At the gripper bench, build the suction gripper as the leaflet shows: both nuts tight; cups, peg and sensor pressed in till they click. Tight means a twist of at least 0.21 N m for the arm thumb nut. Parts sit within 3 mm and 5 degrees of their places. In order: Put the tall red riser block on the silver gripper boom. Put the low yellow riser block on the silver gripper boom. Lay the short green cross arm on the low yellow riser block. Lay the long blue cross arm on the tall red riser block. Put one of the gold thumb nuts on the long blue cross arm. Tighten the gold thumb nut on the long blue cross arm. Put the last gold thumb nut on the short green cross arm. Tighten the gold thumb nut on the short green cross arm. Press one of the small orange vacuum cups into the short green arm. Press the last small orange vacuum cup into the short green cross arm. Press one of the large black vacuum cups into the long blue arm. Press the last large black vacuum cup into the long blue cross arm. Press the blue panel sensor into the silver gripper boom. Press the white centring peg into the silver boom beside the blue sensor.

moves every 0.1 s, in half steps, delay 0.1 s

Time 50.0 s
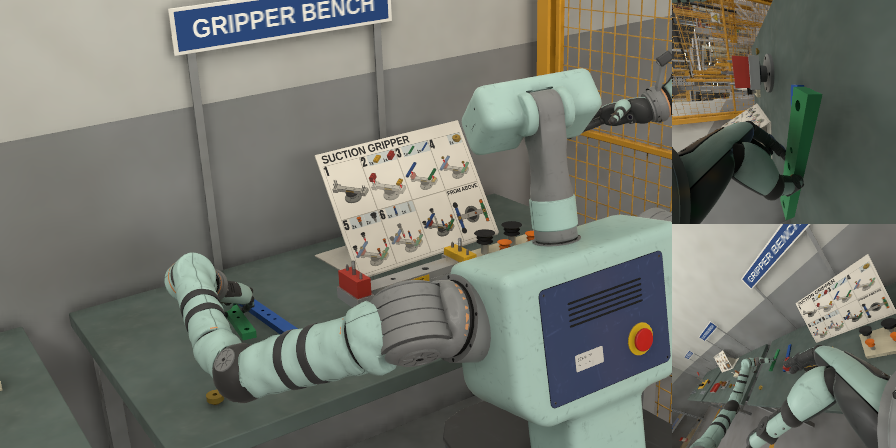C521 R606609635424512436443534575081t513490603i518589604m503589605e681663626 L436696652475574562407500462013t513478604i513443605m505462553e452674552

hold
hold
hold
hold
hold
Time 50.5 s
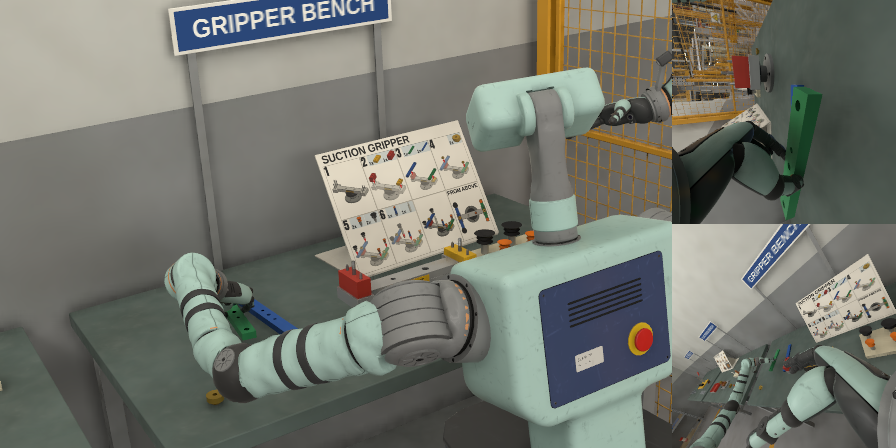C521 R606609635424512436443534575081t513490603i518589604m503589605e681663626 L436696652475574562407500462013t513478604i513443605m505462553e452674552

L504494498
L518486502
L536474506
L555460512500498500500
L570452518
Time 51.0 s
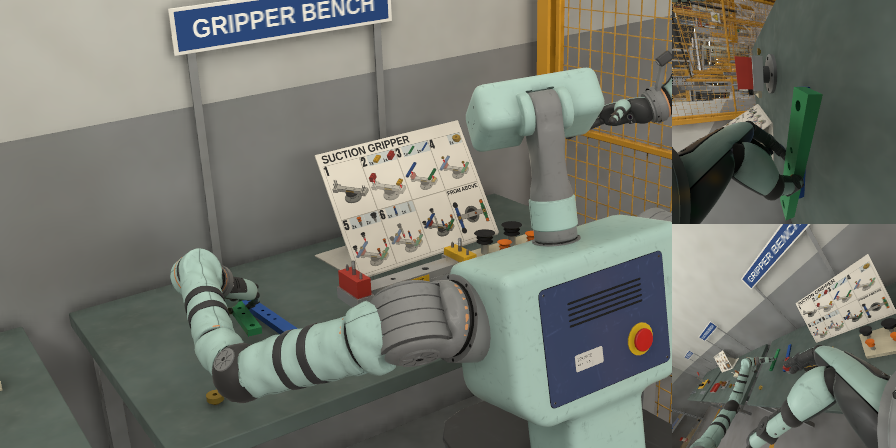C521 R606609635424512436443534575081t513490603i518589604m503589605e681663626 L442693654475575562408500462013t513478604i513443605m505462553e452673553

L580446519500498498500
L584444520500498498500
L584444522
L584444522500498498500
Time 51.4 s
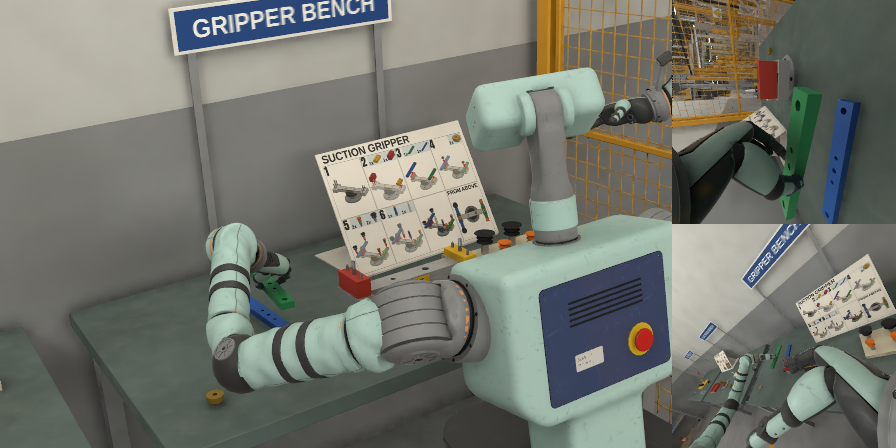C521 R606609635424512436443534575081t513490603i518589604m503589605e681663627 L460682659474575561408500460013t513478604i513443605m505462553e453670557

L584444520
L584442520500498500500t502488497i501514496
L584444520
L586448522500498498500
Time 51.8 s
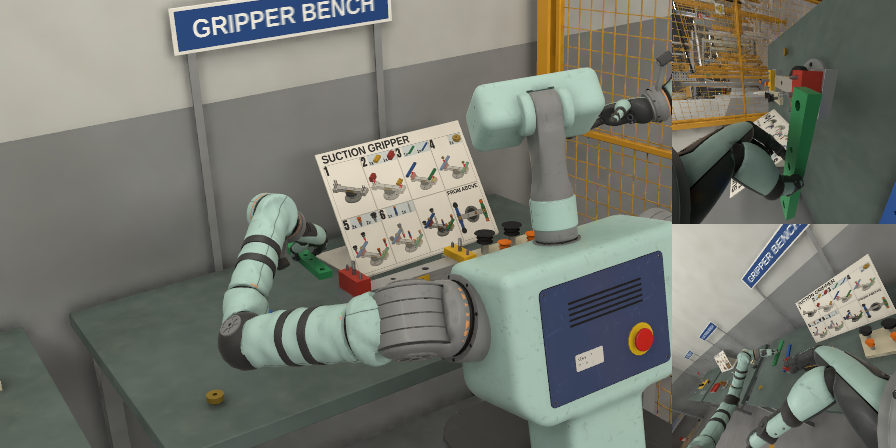C521 R606609635424512436443534575081t513490603i518589604m503589605e681663627 L476671664473575560409500458013t513478604i513443605m505462553e454665564

L588456522
L592466523500498498500
L594482523
L596498523500498500500t499487497
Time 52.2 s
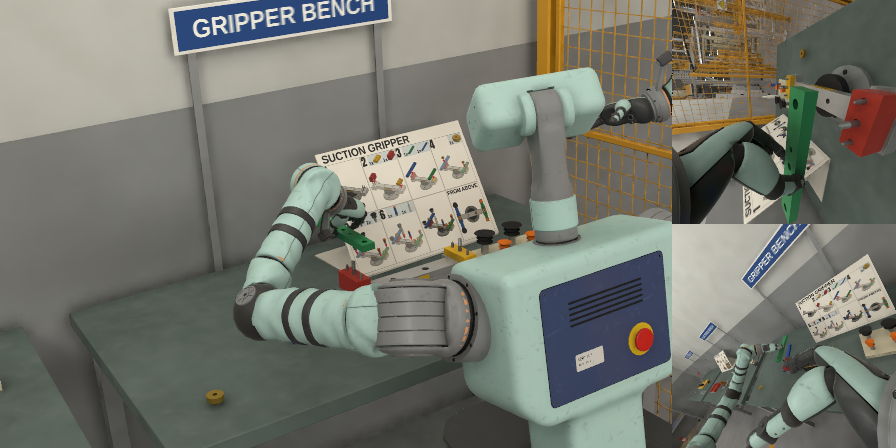C521 R606609635424512436443534575081t513490603i518589604m503589605e681663627 L496662670472575559410501457013t515478604i512443605m505462553e461659575

L596510523
L594516521500498498500
L594518521e564514542
L594520523502498498500
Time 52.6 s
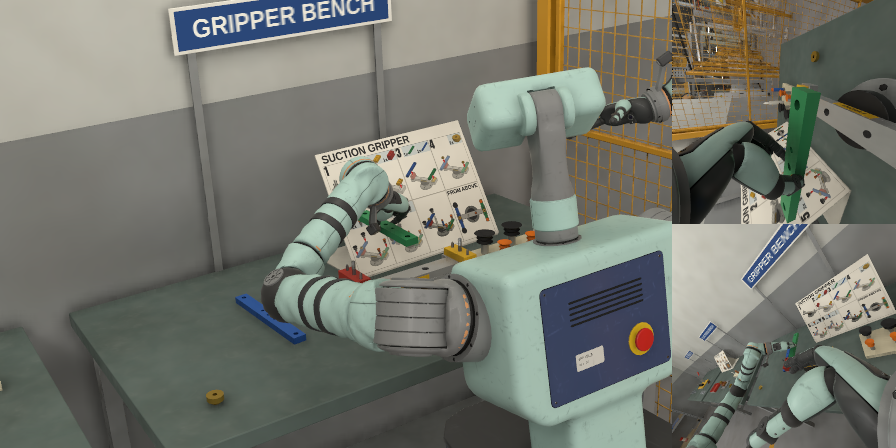C521 R607609635424512436443534575081t513490603i518589604m503589605e681663627 L518665676471576558411501455013t514478604i512443605m505462553e471658586

L594520523
L594520521500498500500
L590520520500496500500
L580516519
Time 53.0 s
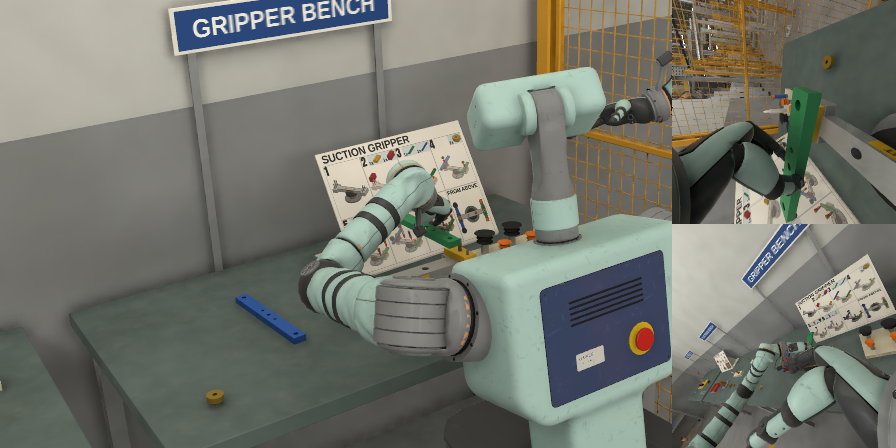C521 R607609635424512436443534575081t513490603i518589604m503589605e681663626 L541671683470576557412501453013t513478605i512443605m505462553e491659597

L563512513
L543508507
L520502502
L504498498
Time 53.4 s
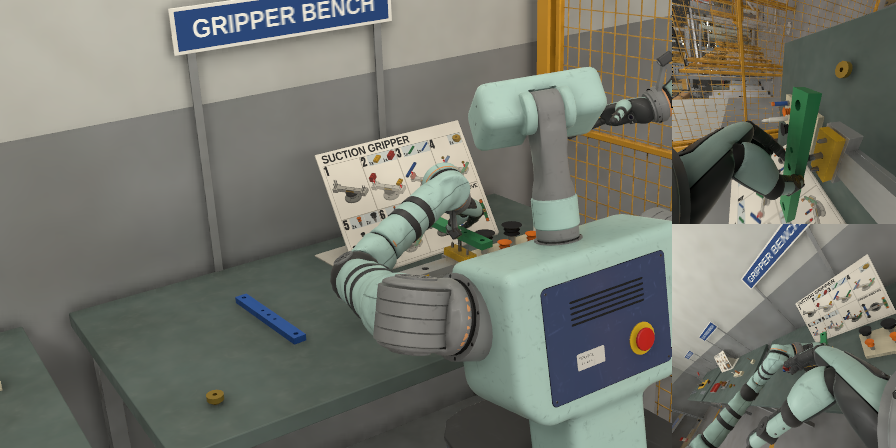C521 R607609635424512436443534575081t513490603i518589604m503589605e681663627 L554674687470576557412501452013t513478605i512443605m505462553e499659599

hold
hold
Lt499487497
hold
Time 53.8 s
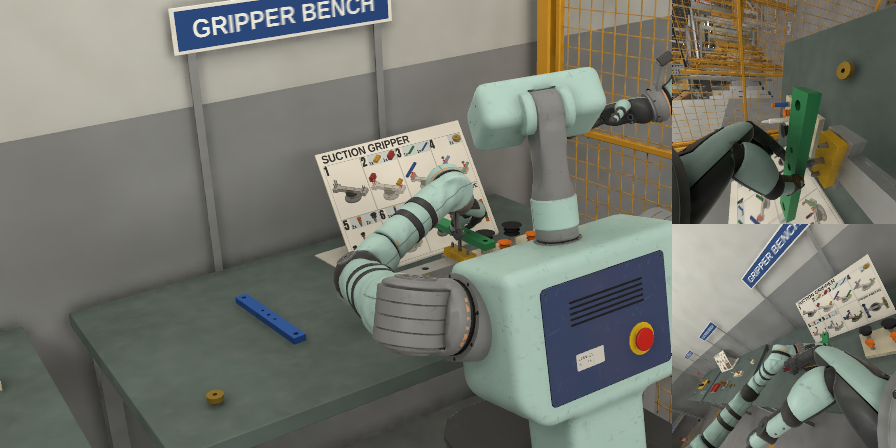C521 R606609635424512436443534575081t513490603i518589604m503589605e681663627 L554674687470576558412501452013t513478605i512443605m505462553e500659599

hold
hold
L498494496
hold
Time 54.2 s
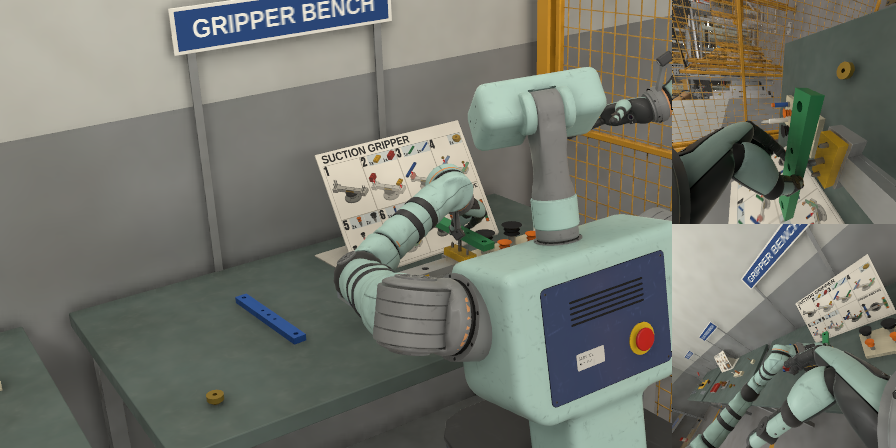C521 R607609635424512436443534575081t513490603i518589604m503589605e681663626 L554674687470576558412501452013t512478605i512443605m505462553e500659599

hold
L498496496
hold
hold
hold
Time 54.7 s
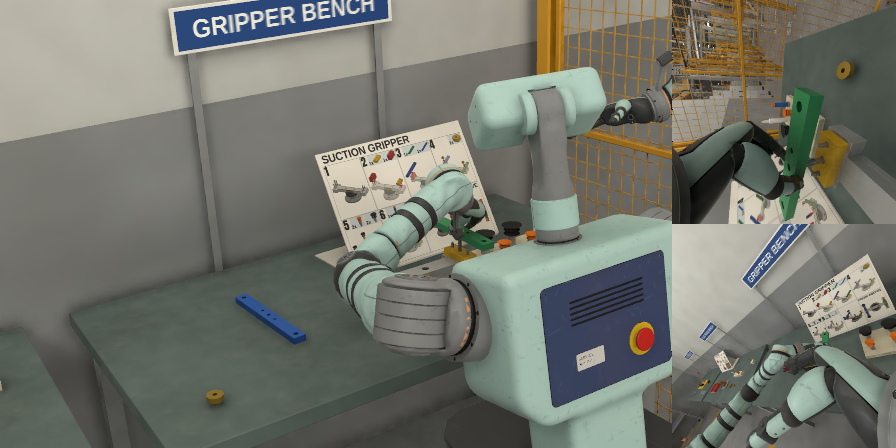C521 R607609635424512436443534575081t513490603i518589604m503589605e681663626 L554674687470576558412502452013t512478605i512443605m505462553e500659599

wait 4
L498496496498498500500
L498498496494496499500
L498500496494498499500
L498502496
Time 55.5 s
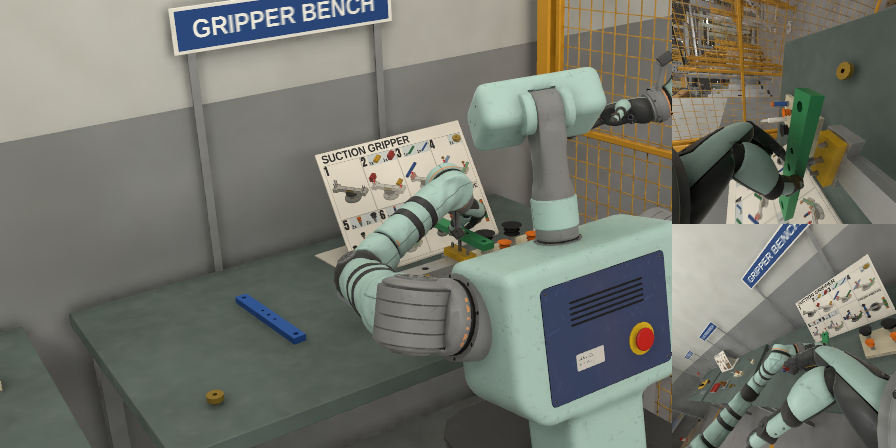C521 R607609635424512436443534575081t513490603i518589604m503589605e681663626 L554675687469577555413501451013t512478605i512443605m505462553e500658599

L498502496
L498502496
L500502498
L500502498
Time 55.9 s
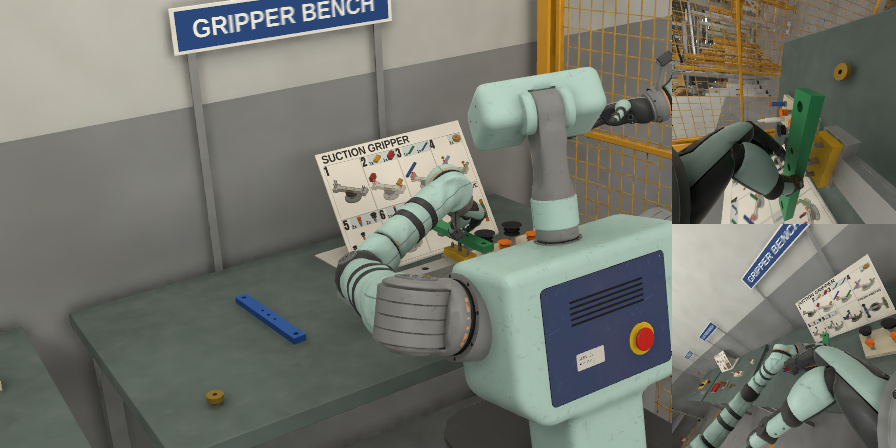C521 R607609635424512436443534575081t513490603i518589604m503589605e681663627 L554676687470578554413500451013t512478605i512443605m505462553e500659599

L498504496
L498506496
L498506496
L500506496
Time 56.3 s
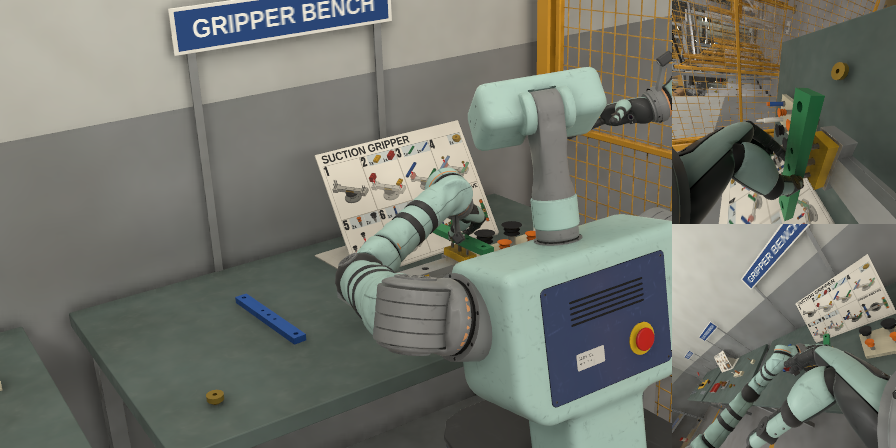C521 R607609635424512436443534575081t513490603i518589604m503589605e681663626 L554678687470578554413500451013t512478605i512443605m505462553e500660599

L500506496
L498506496
L498506496
L498506496
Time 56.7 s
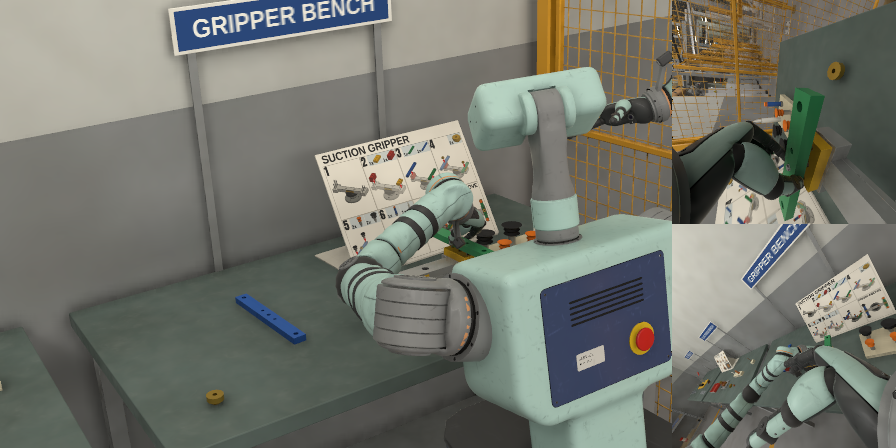C521 R607609635424512436443534575081t513490603i518589604m503589605e681663626 L554680687470578554413500451013t512478605i512443605m505462553e500661599

L500506496
L500508496
L498506496
L498502496
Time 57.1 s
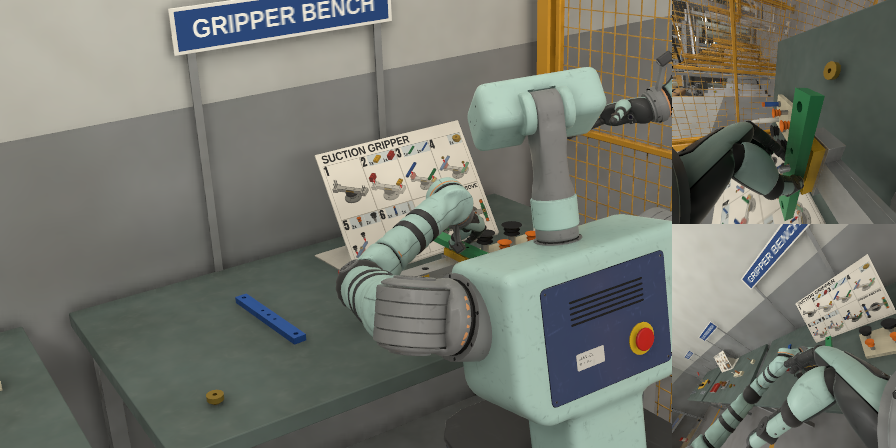C521 R607609635424512436443534575081t513490603i518589604m503589605e681663626 L554683687470578554413500451013t512478605i512443605m505462553e501663598

L498502498
hold
L498496498
hold
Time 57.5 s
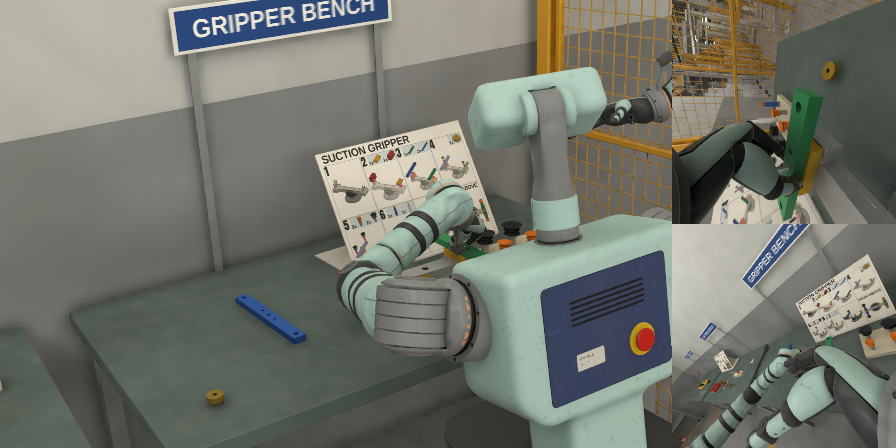C521 R607609635424512436443534575081t513490603i518589604m503589605e681663626 L554683687470578555413500451013t511478605i512443605m505462553e501663598

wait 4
Lt501491498i502510498
Lt500497499i500503499
Lt500501500i500499500
Lt500501500i500499500
Lt500502500i500498500
Lt500502500i500498500
Lt500507500i500494500m500501502
